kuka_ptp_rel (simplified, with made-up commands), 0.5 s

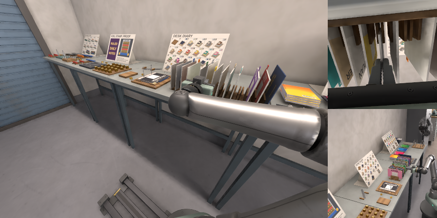R joints -77 -36 -41 126 67 -88 -83, 447 -109 88, 72 -69 0, 69 72 0, 3. Torso joints 75. Base. Head -9 34. Camera 20 137 256, 82 -12 -56, -15 -99 0

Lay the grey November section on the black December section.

PTP_REL {A1 -1.69, A2 2.96, A3 4.58, A4 -20.81, A5 4.46, A6 1.69, A7 -18.31}
GRIP(0.1)
